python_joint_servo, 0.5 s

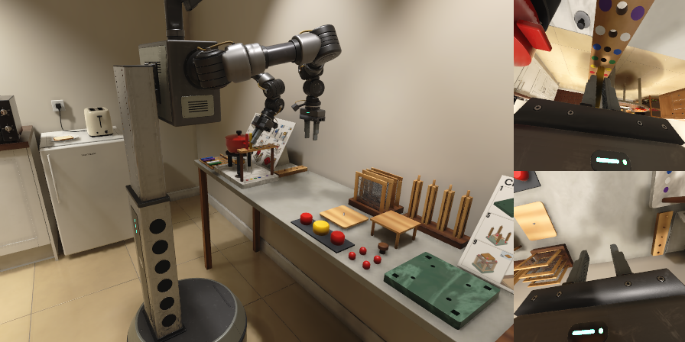R joints 104 20 -117 91 -67 13 -21, 563 -184 272, 0 -1 -100, -3 100 -1, 40. L joints 96 -1 -125 82 -63 48 -11, 411 59 222, -61 2 -79, -3 -100 0, 12. Torso joints 876. Base. Camera -373 -1180 587, 52 79 -33, 84 -55 0
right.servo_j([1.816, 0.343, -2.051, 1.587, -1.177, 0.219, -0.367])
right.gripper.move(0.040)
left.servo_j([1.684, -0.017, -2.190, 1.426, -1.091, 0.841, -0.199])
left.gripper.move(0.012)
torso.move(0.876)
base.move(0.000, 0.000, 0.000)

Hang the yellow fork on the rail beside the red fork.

left.servo_j([1.681, -0.016, -2.192, 1.426, -1.090, 0.840, -0.200])
left.gripper.move(0.027)
